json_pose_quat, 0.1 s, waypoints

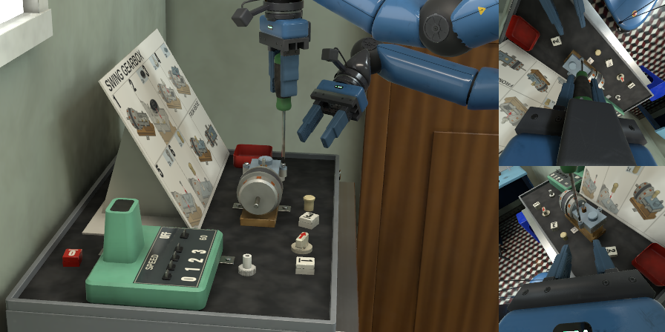R 573 -160 100, 38 74 -55, 89 -45 0, 42. L 624 -74 214, -4 2 -100, -59 81 4, 30. Base. Camera 428 1333 596, 17 -92 -35, -98 -18 2
{"right": {"position": [0.573, -0.160, 0.100], "rotation": [0.248, -0.750, -0.460, -0.405], "gripper": 0.042}, "left": {"position": [0.624, -0.074, 0.214], "rotation": [0.014, 0.308, -0.951, -0.017], "gripper": 0.030}, "base": [0.000, 0.000, 0.000]}

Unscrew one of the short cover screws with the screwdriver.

{"right": {"position": [0.574, -0.160, 0.100], "rotation": [0.246, -0.747, -0.463, -0.408]}, "left": {"position": [0.624, -0.072, 0.209], "rotation": [0.014, 0.436, -0.900, -0.024], "gripper": 0.000}}
